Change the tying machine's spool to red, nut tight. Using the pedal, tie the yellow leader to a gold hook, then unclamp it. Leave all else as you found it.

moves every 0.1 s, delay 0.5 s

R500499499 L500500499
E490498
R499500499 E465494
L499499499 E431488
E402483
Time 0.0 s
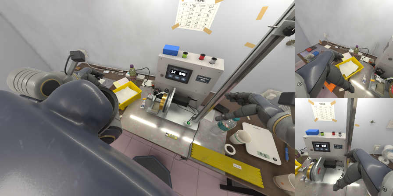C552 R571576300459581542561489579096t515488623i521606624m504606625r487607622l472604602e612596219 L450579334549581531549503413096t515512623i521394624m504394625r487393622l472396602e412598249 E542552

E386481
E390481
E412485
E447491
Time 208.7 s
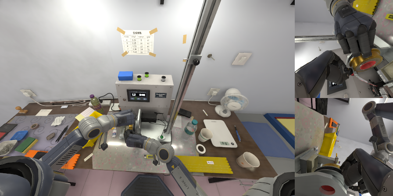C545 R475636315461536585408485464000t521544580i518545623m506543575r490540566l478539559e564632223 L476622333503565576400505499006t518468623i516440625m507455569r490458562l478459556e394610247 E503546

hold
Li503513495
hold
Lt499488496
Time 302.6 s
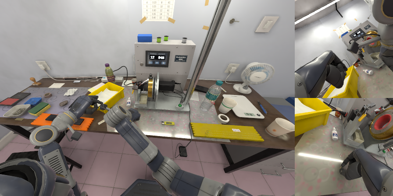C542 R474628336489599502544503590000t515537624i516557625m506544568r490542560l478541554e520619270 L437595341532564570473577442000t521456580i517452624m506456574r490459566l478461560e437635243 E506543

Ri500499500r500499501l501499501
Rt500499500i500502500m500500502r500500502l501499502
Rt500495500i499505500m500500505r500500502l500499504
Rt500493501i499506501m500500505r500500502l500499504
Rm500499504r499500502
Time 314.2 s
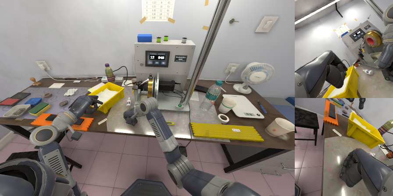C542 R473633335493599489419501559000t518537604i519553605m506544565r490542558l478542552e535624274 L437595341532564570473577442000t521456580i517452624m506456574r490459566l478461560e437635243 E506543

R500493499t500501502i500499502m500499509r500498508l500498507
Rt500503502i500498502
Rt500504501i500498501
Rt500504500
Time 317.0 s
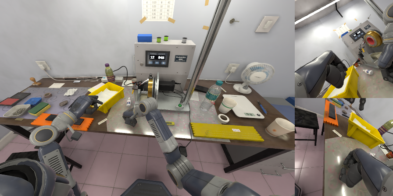C542 R473633334493599489420501560004t518533606i518560607m507543575r490540566l478539560e535624273 L437595341532564570473577442000t521456580i517452624m506456574r490459566l478461560e437635243 E506543

hold
hold
Rt500504501i500496501
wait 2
Ri501496501
Rt500501501
Rt500498500i499500500
Rt500500499i500498499m500500498r500500498l501501498
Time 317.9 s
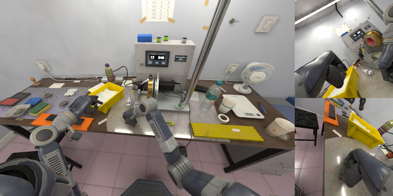C542 R473633335493599489420500560003t518534606i518560607m507543575r490540566l478539560e535624273 L437595341532564570473577442000t521456580i517452624m506456574r490459566l478461560e437635243 E506543

Rt500501498i500498498m500500497r500500497
Rt500502499i500497499m500500497l501500497
Rm500500497r500500497l501500497
Ri500497500m500500497r500500497
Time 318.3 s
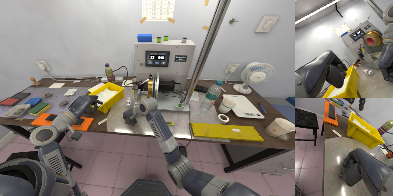C542 R473633335493599489420500560000t518537606i519556608m507543575r490540566l478539560e535624273 L437595341532564570473577442000t521456580i517452624m506456574r490459566l478461560e437635243 E506543

hold
R502505498m500500497r500500497l500500498
hold
Rm500500497r500501498l500501498
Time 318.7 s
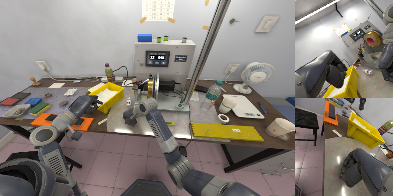C542 R473633335493599489420500560000t518536605i519556606m507544572r490540564l479539558e536624273 L437595341532564570473577442000t521456580i517452624m506456574r490459566l478461560e437635243 E506543

hold
hold
Rm500501498r500501499l500501499
hold
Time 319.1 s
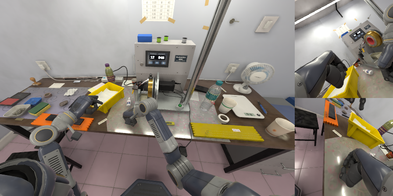C542 R473633335492599489420500560000t518536605i519556606m507544569r490540561l479539555e536624273 L437595341532564570473577442000t521456580i517452624m506456574r490459566l478461560e437635243 E506543

hold
R501498499500500500500t500502500i500498500r500501499
R502496498500500499500m500500501r500501500
R502493498l500500501
R501490498m500499502r500500501l500499501
R500493499i500499500m500499502r500499502l501499502
Rt499503501i500497501m499499509r500498508l501498507
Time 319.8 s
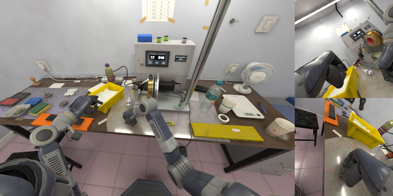C542 R473633335492599489420500560000t518536605i519556606m507545564r490541558l478541552e536624273 L437595341532564570473577442000t521456580i517452624m506456574r490459566l478461560e437635243 E506543

hold
R501499499t500503501
Rt500501500i500500499l500500501
Rt501500500i500501500
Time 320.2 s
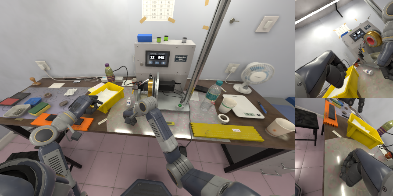C542 R473630334493599489420501560000t518538605i519554607m507544565r490542558l478541553e535623274 L437595341532564570473577442000t521456580i517452624m506456574r490459566l478461560e437635243 E506543

Rt500497500i499504500
Rt500494500i499506500
hold
hold
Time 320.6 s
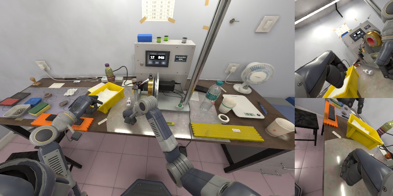C542 R473630334493599489420501560000t517540607i519553608m506543574r490540566l479539560e535623274 L437595341532564570473577442000t521456580i517452624m506456574r490459566l478461560e437635243 E506543

hold
Ri500501500
hold
hold
hold
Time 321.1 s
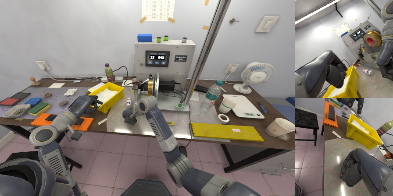C542 R473630334493599489420501560000t517536606i518558608m506543574r490540566l479539560e535623274 L437595341532564570473577442000t521456580i517452624m506456574r490459566l478461560e437635243 E506543

R500502499503502504500
R500504499506504508500
R501505499505504507500
R501505499
R501504499501501501500
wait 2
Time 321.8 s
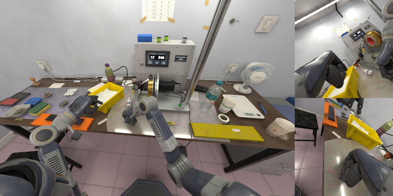C542 R473630334491599491421498561003t517534606i518560608m506543574r490540566l479539560e536624273 L437595341532564570473577442000t521456580i517452624m506456574r490459566l478461560e437635243 E506543

hold
R501502499
R501503500
R500504500
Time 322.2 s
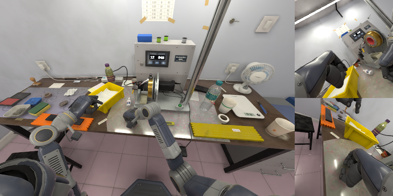C542 R472632334484599496423490564003t517534606i518560608m506543574r490540566l479539560e538627268 L437595341532564570473577442000t521456580i517452624m506456574r490459566l478461560e437635243 E506543

R500505499t500499501
Rt500499502
hold
Rt500498503
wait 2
R500505500499499499500t500498503
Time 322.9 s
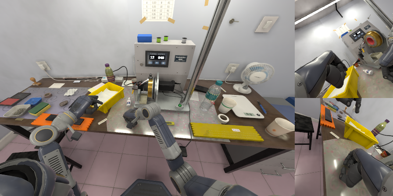C542 R472633335484599497424490564002t517535605i518560608m506543574r490540566l479539560e538627268 L437595341532564570473577442000t521456580i517452624m506456574r490459566l478461560e437635243 E506543

R500505500497499496500
R500504499496499496500t500498504
R500503499
R500503499499500499500
hold
Rt500498502
hold
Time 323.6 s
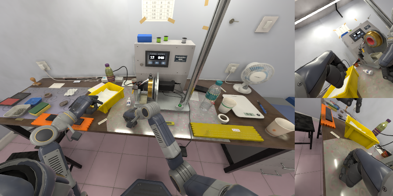C542 R472633335487599495423493563002t518534606i518560608m506543574r490540566l479539560e537626270 L437595341532564570473577442000t521456580i517452624m506456574r490459566l478461560e437635243 E506543

hold
R501504499499500499500
R501504499498500498500
R500503499
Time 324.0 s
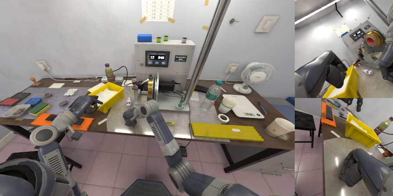C542 R472632335489599493423496563003t518534607i518560608m506543574r490540566l479539560e536625271 L437595341532564570473577442000t521456580i517452624m506456574r490459566l478461560e437635243 E506543

hold
hold
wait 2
Rt499498501
hold
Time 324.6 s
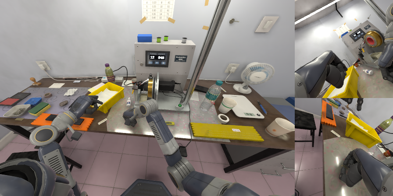C542 R472632335490599491423498563003t518534607i518560608m506543574r490540566l479539560e536625272 L437595341532564570473577442000t521456580i517452624m506456574r490459566l478461560e437635243 E506543

hold
R501503499499499499500
hold
R501503499499500499500
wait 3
Rt500498502
hold
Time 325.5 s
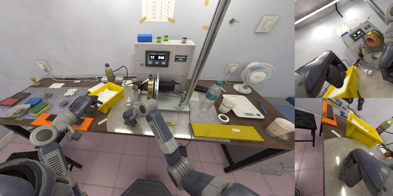C542 R472633335491599490422499562003t517534606i518560608m506543574r490540566l479539560e536624272 L437595341532564570473577442000t521456580i517452624m506456574r490459566l478461560e437635243 E506543

hold
R501502499t500504500i500495500
hold
Rt500504500i500495500
Ri500495500
Rt500498500i500499500
Rt500499499i500498499m500500498r500500498l500500498
Rt500500499m500500497r500500497l500500497
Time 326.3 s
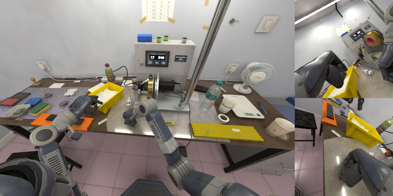C542 R472633335492599490422500563000t517535606i518558608m506543574r490540566l479539560e536624273 L437595341532564570473577442000t521456580i517452624m506456574r490459566l478461560e437635243 E506543

Rt500502499i500498499r500500497
R502502498m500500497r500500497l500501498
hold
R501503499
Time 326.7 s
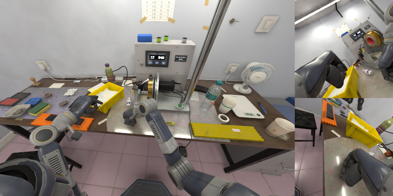C542 R472633335491599490422500563000t517536606i519555608m506543574r490540566l479539560e536624273 L437595341532564570473577442000t521456580i517452624m506456574r490459566l478461560e437635243 E506543

R501503499m500501499r500501499l500500499
hold
hold
hold
hold
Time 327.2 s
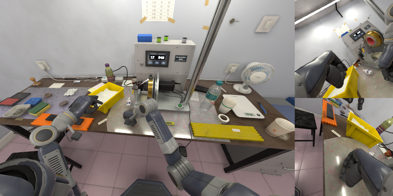C542 R472633334491599490422500563000t517536606i519555607m506543570r490540562l478540556e536624272 L437595341532564570473577442000t521456580i517452624m506456574r490459566l478461560e437635243 E506543

R501497499
R501494499
R501491499
R501490499i500498500
R501493499
R501497499t500503502i500498501m500500506r500499505l501499504
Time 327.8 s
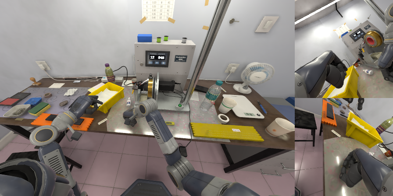C542 R472633335491599490422499563000t517536606i519555607m506544569r490541561l478540555e536624272 L437595341532564570473577442000t521456580i517452624m506456574r490459566l478461560e437635243 E506543

Rt500503501
Rt500504501i500498500
R500500499501499501500t500494500i499507499m500500501
R499504497503497504500i499508499
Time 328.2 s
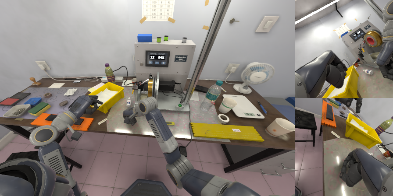C542 R473630334492599490422500563000t517538605i519553607m506544569r490541561l478540555e535623274 L437595341532564570473577442000t521456580i517452624m506456574r490459566l478461560e437635243 E506543

R499507496504497506500
R500507497503498504500
R500505498502499502500
hold
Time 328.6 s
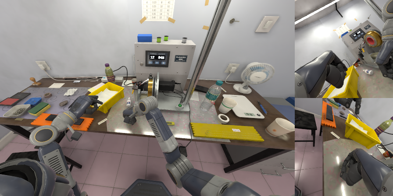C542 R473629334492599490422500563000t517540607i519553608m506544574r490540566l479539559e535623274 L437595341532564570473577442000t521456580i517452624m506456574r490459566l478461560e437635243 E506543

hold
hold
R501502499
R501504499
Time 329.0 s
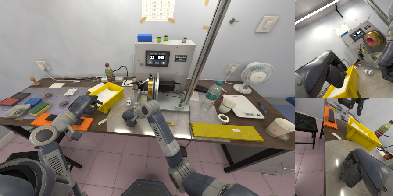C542 R472632334486599494420493560003t517534606i518560607m506544574r490540566l479539559e537626270 L437595341532564570473577442000t521456580i517452624m506456574r490459566l478461560e437635243 E506543

R501506499
Rt500499501
R500506500
R500506500t500498502
Rt500498503
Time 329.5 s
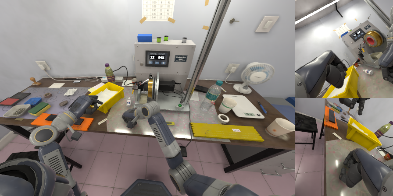C542 R472632333486599494420492559003t517534606i518560608m506544574r490540566l479539559e538626270 L437595341532564570473577442000t521456580i517452624m506456574r490459566l478461560e437635243 E506543

hold
Rt499497504
hold
Rt499497504
Rt499497504
Rt499497504
R501506499499500499500t499497504
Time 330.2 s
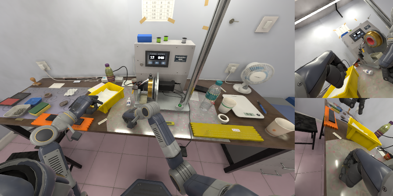C542 R471633334485599495420491559003t518534605i518560608m506544574r490540566l479539559e537626270 L437595341532564570473577442000t521456580i517452624m506456574r490459566l478461560e437635243 E506543

R501506499498499498500t499497504
R500506499498499498500
hold
R501506498
Rt498497503
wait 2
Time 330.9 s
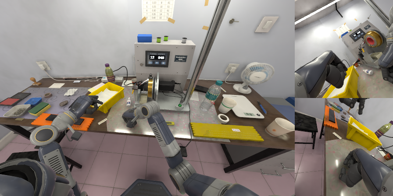C542 R472632334487599494420493559003t518534606i518560608m506544574r490540566l479539559e537626271 L437595341532564570473577442000t521456580i517452624m506456574r490459566l478461560e437635243 E506543

Rt500503501i501495500
Rt500504500
Ri500495500
Ri500495500
Rt500497500i500496500
Rt500498500i500501500
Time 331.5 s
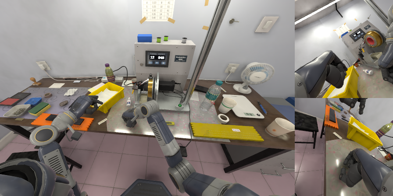C542 R471632334487599493419494559003t517534607i518560608m506544574r490540566l479539559e537626271 L437595341532564570473577442000t521456580i517452624m506456574r490459566l478461560e437635243 E506543

Rt500500499i500499499m500500498r500500498l500501498
R501505498m500500497r500500497l500500497
R501505499t500502501m500500497
Rm500500497r500500497l500500498
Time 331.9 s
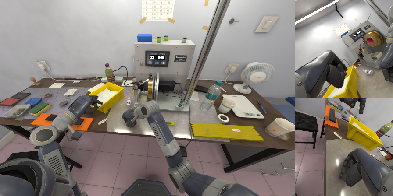C542 R472633334487599493419494559000t518537606i519554607m506543574r490540566l479539559e537626271 L437595341532564570473577442000t521456580i517452624m506456574r490459566l478461560e437635243 E506543

hold
R501506499i500499500m500500497r500501497l501501498
hold
R500505499
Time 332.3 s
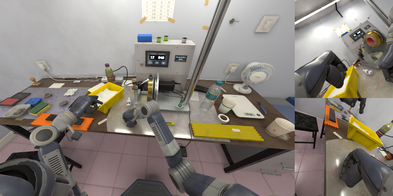C542 R472633334487599493419494559000t518536604i519553606m506544572r491540563l479539557e537626271 L437595341532564570473577442000t521456580i517452624m506456574r490459566l478461560e437635243 E506543

Ri500499501m500500498r499501499l500501499
hold
Rt500502501
hold
Rt500502500
Rt500502500i500499500
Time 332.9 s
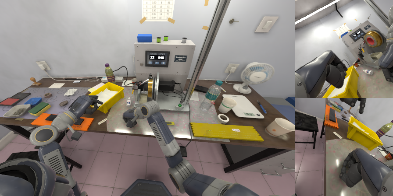C542 R472633334487599493419494559000t518537604i519552606m507544568r491541560l479540554e537626271 L437595341532564570473577442000t521456580i517452624m506456574r490459566l478461560e437635243 E506543

hold
R500500499500500500500i500500501
R501499499t500501501m500500501
Rm500500502r500500501l500499501
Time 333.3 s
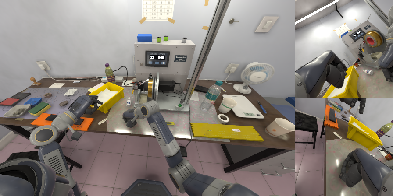C542 R471633334487599493419494559000t518537605i520550606m507544566r490542559l479541554e537626271 L437595341532564570473577442000t521456580i517452624m506456574r490459566l478461560e437635243 E506543

R501500498500500499500m500500503r500500502l500499502
hold
Rm500500502r500499502l501500502
Rm500500502r500499502
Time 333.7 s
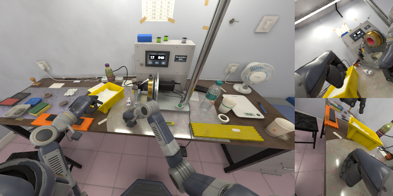C542 R472633334487599493419494559000t518538605i519550606m507544566r490542559l479541554e537626271 L437595341532564570473577442000t521456580i517452624m506456574r490459566l478461560e437635243 E506543

hold
R501499499i500501500m500500502r500500501l500500501
Rt500498501i499504501m500500502r500500502l500500501
Rt500496501i499508501m500500502l500500502
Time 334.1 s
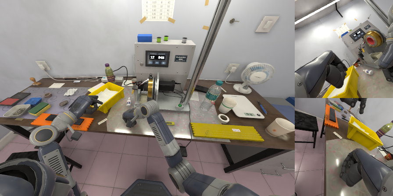C542 R472633334488599493419494559000t518538606i520551607m507544569r490541561l478540555e537626271 L437595341532564570473577442000t521456580i517452624m506456574r490459566l478461560e437635243 E506543

Rt500495501i499508501m500500502r500500502l500499502
Ri499507500m500500502r500500502l500500501
Rl500499501
Rt500498500
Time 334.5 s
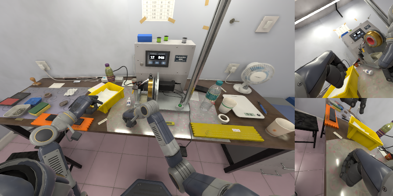C542 R472633333488599493419495559000t518538606i519552607m507543571r490540563l479540557e537626271 L437595341532564570473577442000t521456580i517452624m506456574r490459566l478461560e437635243 E506543

Ri500499500
Rt499498500i500499500
hold
hold
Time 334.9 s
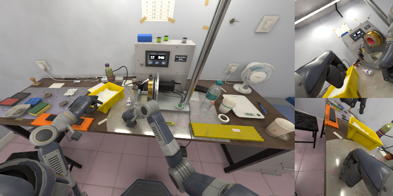C542 R472632333488599493419495559003t518534606i518561608m507543574r490540566l478539559e537626271 L437595341532564570473577442000t521456580i517452624m506456574r490459566l478461560e437635243 E506543

R500497500t500499501
R499494500t500500501
R496496502498498498500
R494499504497496496500t500501500
R495502503498497497500
R498504501499499499500
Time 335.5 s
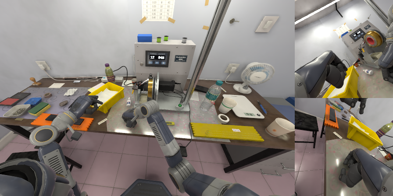C542 R472632333488599493419495559005t517532606i518561608m507543574r490540566l478539560e537626271 L437595341532564570473577442000t521456580i517452624m506456574r490459566l478461560e437635243 E506543

hold
hold
R501500499
hold
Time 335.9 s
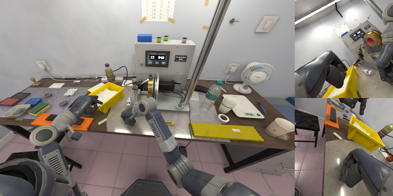C542 R470631335492599490417499556005t517532607i518561608m507543574r490540566l478539560e535623274 L437595341532564570473577442000t521456580i517452624m506456574r490459566l478461560e437635243 E506543

Rt500501500
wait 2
R501501499
R501502499t501500500
hold
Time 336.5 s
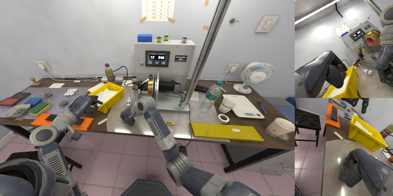C542 R470633335493599489417500556004t517534606i518561608m507543574r490540566l478539560e534622275 L437595341532564570473577442000t521456580i517452624m506456574r490459566l478461560e437635243 E506543

hold
hold
R501502499i500500501
Rt500499501
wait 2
Rt499504500i500495500
hold
R501502499t500504500
Ri500496501
Rt500498500i500499500
Rt500499499i500499499m500500498r500500498l501501498
Rm500500497r500500497
Rt500501500i500498500m500500497r500500497l501500497
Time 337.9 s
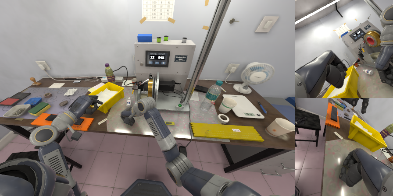C542 R470633335492599489417500556000t517536606i519557607m507543574r490540566l478539560e535623275 L437595341532564570473577442000t521456580i517452624m506456574r490459566l478461560e437635243 E506543

Rm500500497r500500497l500500498
R501502499
hold
hold
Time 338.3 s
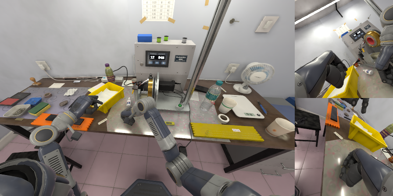C542 R469633335492599489417500556000t517536606i519555607m507543574r490540566l479539559e535622275 L437595341532564570473577442000t521456580i517452624m506456574r490459566l478461560e437635243 E506543

hold
Rm500500499r500501499l500501499
hold
hold
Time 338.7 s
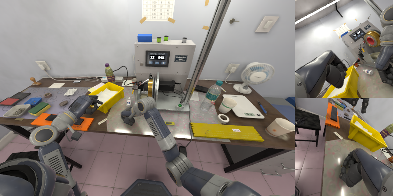C542 R469633335492599489417500556000t517536606i519555607m507544570r490540562l479539556e535622275 L437595341532564570473577442000t521456580i517452624m506456574r490459566l478461560e437635243 E506543

R501503498499499498500
R501504499497499496500
R501504499497499496500
R501505498
hold
R502505498499500499500
hold
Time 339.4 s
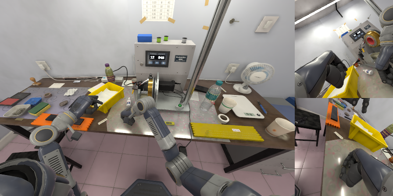C542 R469633335494599488417501555000t518536606i519555607m507544569r490541561l478540555e534622275 L437595341532564570473577442000t521456580i517452624m506456574r490459566l478461560e437635243 E506543

hold
R501501499500500500500
R501503498500500499500
hold
R502502498
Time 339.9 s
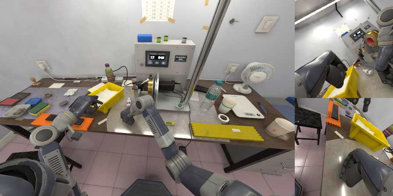C542 R469633335496599487417504555000t518536606i519554607m507544569r490541561l478540555e533621277 L437595341532564570473577442000t521456580i517452624m506456574r490459566l478461560e437635243 E506543

R502500498
R501498498
R501495499t500503499
R501493499
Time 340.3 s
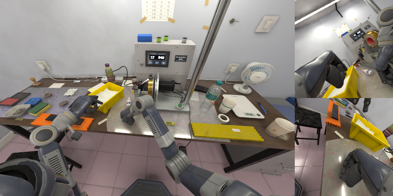C542 R469633335497599487417504555000t518536606i519554607m507544569r490541561l478540555e533621277 L437595341532564570473577442000t521456580i517452624m506456574r490459566l478461560e437635243 E506543

R501492499
R500492499
R500494499
hold
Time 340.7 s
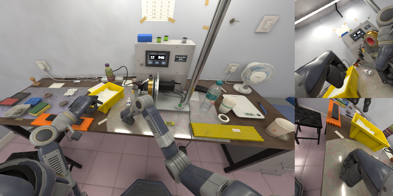C542 R470632335497599486417505555000t517536606i519554608m507544569r490541561l478540555e533621277 L437595341532564570473577442000t521456580i517452624m506456574r490459566l478461560e437635243 E506543

hold
hold
R503494499500503500500
R505487499500507500500
